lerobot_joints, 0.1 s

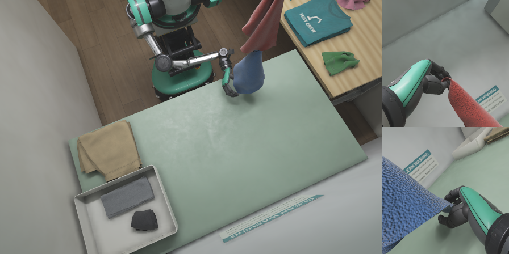R joints 77 -2 -79 81 -18 -90 164, 652 137 84, 85 46 -27, 48 -88 0, 35, tips 15 24 124, 21 73 125, 4 74 125, -13 74 122, -28 77 110. L joints 140 33 -49 65 67 -62 15, 599 188 690, 81 -30 -50, -47 17 -87, 0, tips 17 -45 123, 25 -58 127, 4 -53 125, -13 -48 121, -28 -50 110. Torso joints 135. Base. Camera 1059 -291 1206, -27 9 -96, 38 92 -2
{"right_j1.pos": 76.9, "right_j2.pos": -2.4, "right_j3.pos": -79.4, "right_j4.pos": 80.9, "right_j5.pos": -18.3, "right_j6.pos": -89.6, "right_j7.pos": 164.5, "right_grip.pos": 36, "right_thumb_x.pos": 15.1, "right_thumb_y.pos": 23.6, "right_thumb_z.pos": 123.9, "right_index_x.pos": 21.0, "right_index_y.pos": 72.6, "right_index_z.pos": 125.2, "right_middle_x.pos": 4.1, "right_middle_y.pos": 73.7, "right_middle_z.pos": 125.3, "right_ring_x.pos": -12.7, "right_ring_y.pos": 73.7, "right_ring_z.pos": 121.5, "right_little_x.pos": -27.8, "right_little_y.pos": 76.7, "right_little_z.pos": 109.5, "left_j1.pos": 140.0, "left_j2.pos": 33.4, "left_j3.pos": -48.7, "left_j4.pos": 64.7, "left_j5.pos": 67.0, "left_j6.pos": -61.7, "left_j7.pos": 14.8, "left_grip.pos": 0, "left_thumb_x.pos": 16.9, "left_thumb_y.pos": -45.2, "left_thumb_z.pos": 122.6, "left_index_x.pos": 25.3, "left_index_y.pos": -58.1, "left_index_z.pos": 127.1, "left_middle_x.pos": 3.7, "left_middle_y.pos": -53.4, "left_middle_z.pos": 125.1, "left_ring_x.pos": -12.6, "left_ring_y.pos": -48.2, "left_ring_z.pos": 121.5, "left_little_x.pos": -27.7, "left_little_y.pos": -50.3, "left_little_z.pos": 109.6, "t1.pos": 135.4, "forward.pos": 0.0, "left.pos": 0.0, "turn_left.pos": 0.0}

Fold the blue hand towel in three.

{"right_j1.pos": 77.9, "right_j2.pos": -2.1, "right_j3.pos": -80.3, "right_j4.pos": 81.1, "right_j5.pos": -17.2, "right_j6.pos": -89.9, "right_j7.pos": 165.2, "right_grip.pos": 31, "right_thumb_x.pos": 15.1, "right_thumb_y.pos": 29.5, "right_thumb_z.pos": 122.9, "right_index_x.pos": 21.0, "right_index_y.pos": 68.6, "right_index_z.pos": 124.2, "right_middle_x.pos": 4.1, "right_middle_y.pos": 71.7, "right_middle_z.pos": 124.3, "right_ring_x.pos": -12.7, "right_ring_y.pos": 68.7, "right_ring_z.pos": 121.5, "right_little_x.pos": -27.8, "right_little_y.pos": 70.7, "right_little_z.pos": 109.5, "left_j1.pos": 140.0, "left_j2.pos": 33.4, "left_j3.pos": -48.6, "left_j4.pos": 64.8, "left_j5.pos": 67.0, "left_j6.pos": -61.7, "left_j7.pos": 14.8, "left_grip.pos": 0, "left_thumb_x.pos": 19.4, "left_thumb_y.pos": -74.2, "left_thumb_z.pos": 106.1, "left_index_x.pos": 19.5, "left_index_y.pos": -35.5, "left_index_z.pos": 117.0, "left_middle_x.pos": 4.4, "left_middle_y.pos": -44.5, "left_middle_z.pos": 120.8, "left_ring_x.pos": -12.6, "left_ring_y.pos": -48.6, "left_ring_z.pos": 121.5, "left_little_x.pos": -27.6, "left_little_y.pos": -50.8, "left_little_z.pos": 109.7, "t1.pos": 135.4, "forward.pos": -0.1, "left.pos": 0.0, "turn_left.pos": 0.0}
